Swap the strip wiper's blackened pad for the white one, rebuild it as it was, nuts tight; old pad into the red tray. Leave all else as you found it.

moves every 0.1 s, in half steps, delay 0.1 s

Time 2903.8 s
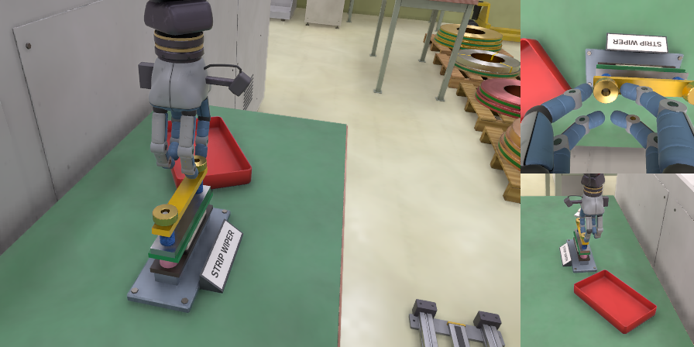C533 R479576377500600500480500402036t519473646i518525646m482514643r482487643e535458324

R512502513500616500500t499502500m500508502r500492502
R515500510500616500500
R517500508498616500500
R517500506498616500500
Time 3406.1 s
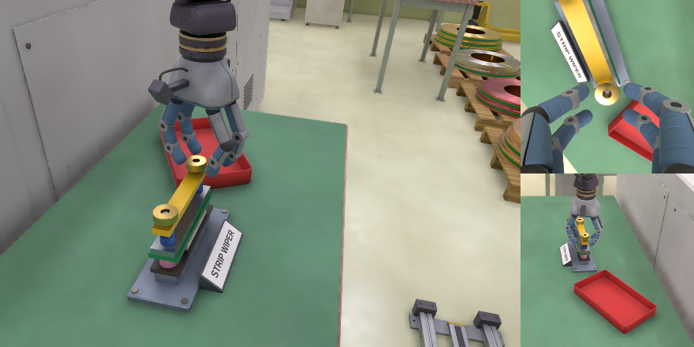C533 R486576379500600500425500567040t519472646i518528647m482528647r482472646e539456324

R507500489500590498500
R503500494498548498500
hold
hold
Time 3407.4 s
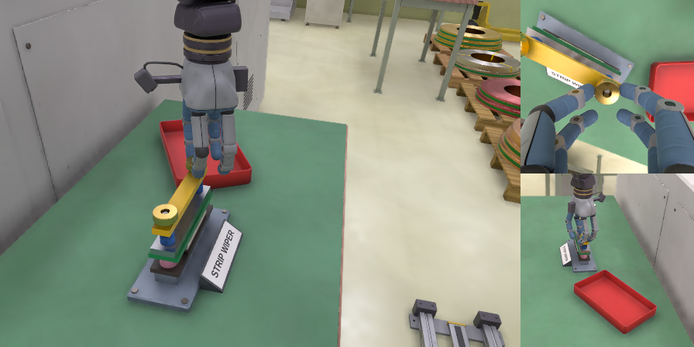C533 R487576377500600500467500595028t519478647i518522647m482519647r482480646e540456324

Rt500513496i500481493m500486494r500514495
Rr500511496
R500500502500492500500i500481494r500507498
R500500502500478500500
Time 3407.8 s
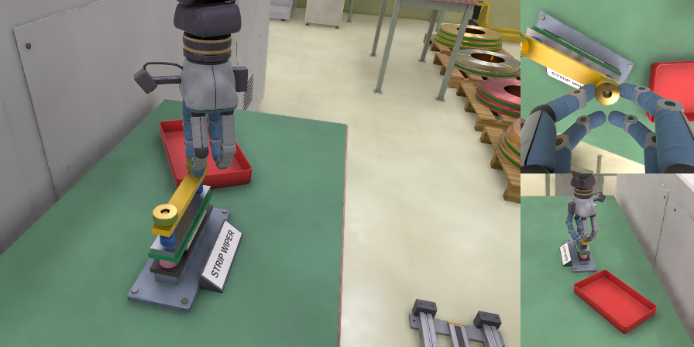C533 R487576377500600500467500595024t519481646i518521646m482507642r482492642e540456324

R499500506502458502500m500498500
R497500508502438502500
R493500511500414500500i500483494m500499500r500501500
R487500510500394500500t499510496i500485494m500501500r500499500
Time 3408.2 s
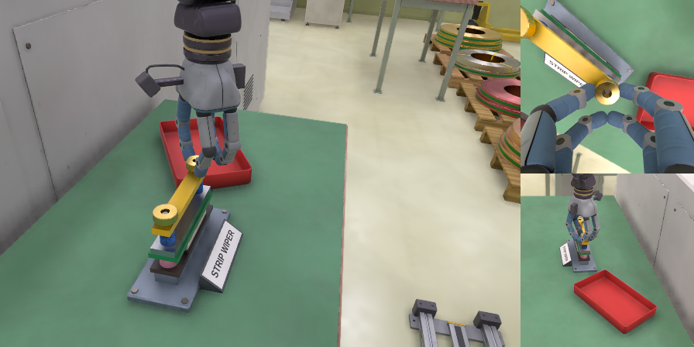C533 R487576379500600500438499578024t519480646i518520647m482506642r482493642e539456325

R485500508502384500500t499509497i500486495m500502501r500498501
R483498506502382500500i500487496m500502501r500498501
R483498506502380500500
R482498500500380500500
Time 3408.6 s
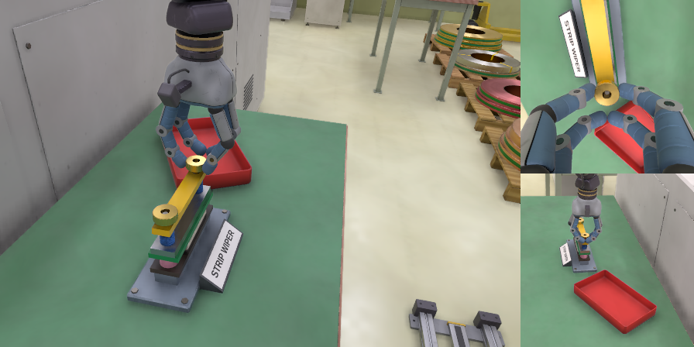C533 R484576380500600500401500510023t519480646i518519646m482508643r482491643e537458325

R484498500502382502500
R483500494500382502500t499508498i501490497m500502501r500497501
R485500490502382502500i501489497r500498501
R486500485502380500500i501489496r500498500
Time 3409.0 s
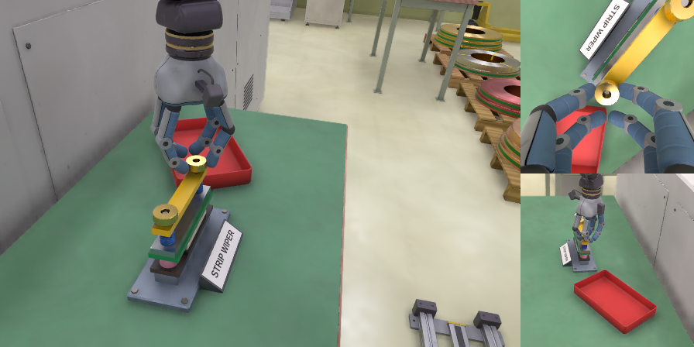C533 R480576379500600500425500434024t519480647i518520647m482509643r482490644e536458325

R492500483502380500500t499507498i501491497m500502501r500498501
R492500485500382500500i501492497r500498500
R498500482500382500500t499506498i501494498m500504501r500496501
R500500482500386502500t499507498i501493498m500502501r500498501
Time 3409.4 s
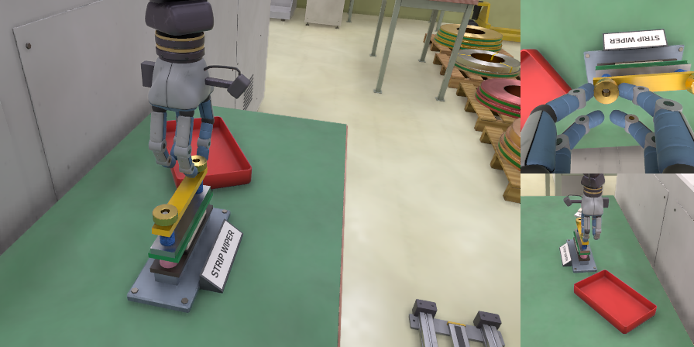C533 R479576376500600500498500400025t519479647i518520647m482511644r482487644e535458324

R504500485502404502500i501493498
R505500489502428500500t500506498i501494498m500502500r500499500
R501500494500460500500t500507497i501492497m500500499r500501499
Rt500505498i501495498m500502500r500498500
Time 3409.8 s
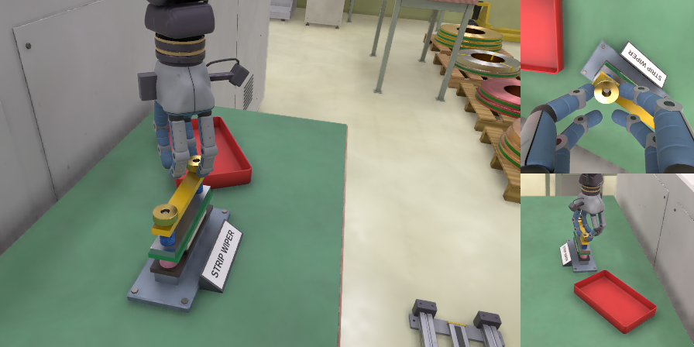C533 R480576373500600500556500417025t519479647i518520647m482513645r482486645e536457322

R500498500500498500500t499506498i501494498m500501500r500499500
Rt499507498i501492498m500499500r500501500
Rt499509497i501489497m500496499r500504499
Rt500507498i501491498r500503499
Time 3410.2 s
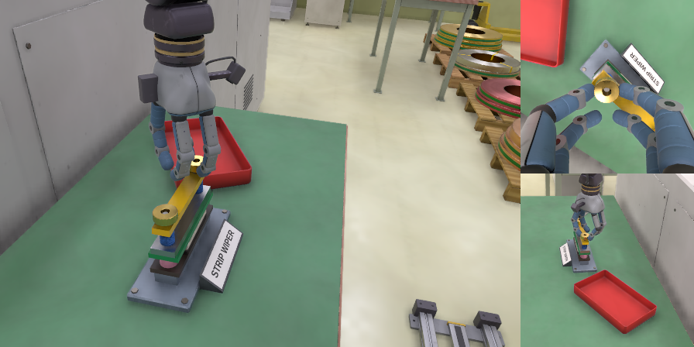C533 R479576373500600500558500418025t518479647i518520647m482514644r482485644e536457322

R500500500500506500500t500502499i500497499m500500499r500499500
R500500502500514500500t500499500i500501500m500503501r500497501
R498500504500528500500m500504501r500496501
R497500506500544500500t500499500i500501500m500504501
